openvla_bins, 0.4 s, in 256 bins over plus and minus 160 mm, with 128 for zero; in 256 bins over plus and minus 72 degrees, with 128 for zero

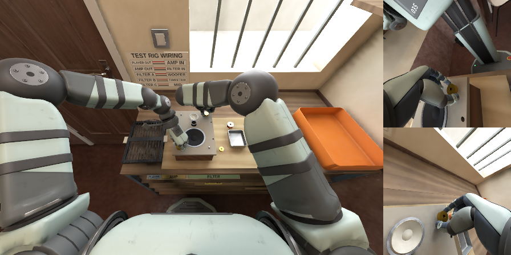R 78 -75 676, 0 57 82, 77 -52 37, 13, tips 12 21 104, 13 58 105, 5 36 59, -8 34 53. L -54 85 563, 0 58 82, -68 -60 42, 15, tips 13 -21 104, 13 -59 105, 5 -37 62, -8 -34 55. Base. Head 0 55. Camera 636, 0 -57 -82

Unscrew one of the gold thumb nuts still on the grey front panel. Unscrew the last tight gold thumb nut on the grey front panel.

128 127 128 128 123 120 0 128 132 127 128 124 127 128 128 126 128 128 127 128 128 128 128 123 120 31 128 126 128 128 130 128 128 128 128 128 128 128 128 128 128 128 128
